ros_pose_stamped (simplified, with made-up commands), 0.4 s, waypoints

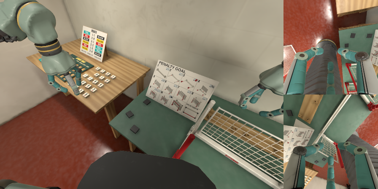R 407 -321 402, -1 -1 -100, -90 43 1, 44, tips 0 -30 146, 26 15 146, -26 15 147. L 406 336 395, 0 -1 -100, 99 -16 0, 44, tips 0 30 147, 26 -15 147, -26 -15 147. Base. Head 8 46. Camera 110 25 714, 68 9 -73, 14 -99 1
right_pose: {position: {x: 0.4066, y: -0.3214, z: 0.4017}, orientation: {x: 0.535, y: -0.845, z: 0.000, w: 0.006}}
right_gripper: {position: 0.0436}
right_thumb: {thumb_x: 0.0000, thumb_y: -0.0299, thumb_z: 0.1465}
right_index: {index_x: 0.0256, index_y: 0.0153, index_z: 0.1462}
right_middle: {middle_x: -0.0257, middle_y: 0.0148, middle_z: 0.1466}
left_pose: {position: {x: 0.4057, y: 0.3356, z: 0.3954}, orientation: {x: 0.760, y: 0.650, z: -0.005, w: 0.004}}
left_gripper: {position: 0.0445}
left_thumb: {thumb_x: 0.0000, thumb_y: 0.0303, thumb_z: 0.1465}
left_index: {index_x: 0.0261, index_y: -0.0154, index_z: 0.1468}
left_middle: {middle_x: -0.0259, middle_y: -0.0154, middle_z: 0.1468}
base: {forward: 0.0000, left: 0.0000, turn_left: 0.000}
head: {pan: 0.139, tilt: 0.803}

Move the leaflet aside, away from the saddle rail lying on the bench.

right_pose: {position: {x: 0.4015, y: -0.3384, z: 0.3984}, orientation: {x: 0.535, y: -0.845, z: -0.004, w: 0.002}}
right_gripper: {position: 0.0440}
right_index: {index_x: 0.0248, index_y: 0.0144, index_z: 0.1462}
right_middle: {middle_x: -0.0258, middle_y: 0.0148, middle_z: 0.1467}
left_pose: {position: {x: 0.4008, y: 0.3186, z: 0.4017}, orientation: {x: 0.761, y: 0.649, z: -0.002, w: 0.000}}
left_gripper: {position: 0.0443}
left_thumb: {thumb_x: 0.0000, thumb_y: 0.0306, thumb_z: 0.1467}
left_index: {index_x: 0.0257, index_y: -0.0155, index_z: 0.1462}
left_middle: {middle_x: -0.0258, middle_y: -0.0154, middle_z: 0.1468}
base: {forward: 0.0162, left: 0.0258, turn_left: 0.060}
head: {pan: 0.137, tilt: 0.803}
